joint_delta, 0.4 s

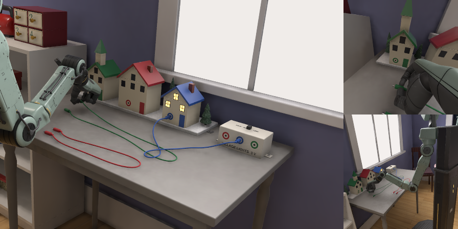R joints -33 14 106 6 -77 32, 553 387 808, -9 43 -90, 98 20 0, 0, tips 23 41 128, 25 67 130, 8 53 80, -14 50 71. Torso joints 536. Base. Camera -141 -1081 1347, 59 73 -33, 79 -60 9

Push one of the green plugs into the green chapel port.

R500504506500490501501t500504499i500496498m500501497r500501497 B500500500
